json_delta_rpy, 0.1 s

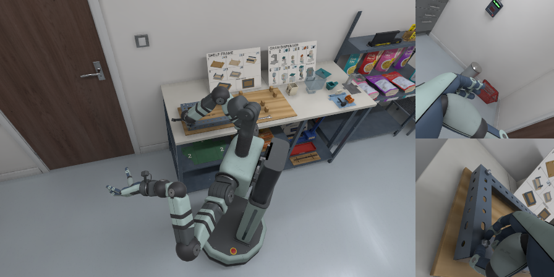R 448 -237 882, -1 1 -100, 19 -98 -1, 4, tips 16 30 89, 14 57 91, 6 37 59, -8 35 52. L 463 396 1181, 93 -38 -5, -34 -88 34, 81, tips 13 10 103, 18 -89 104, 3 -89 105, -11 -90 102. Base. Camera -39 751 2081, 22 -60 -77, -92 -39 4

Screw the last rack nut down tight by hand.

{"right": {"grip": 0.09, "thumb": {"thumb_x": -4.6, "thumb_y": 1.3, "thumb_z": 0.0}, "index": {"index_x": 4.3, "index_y": -1.3, "index_z": -0.1}}}
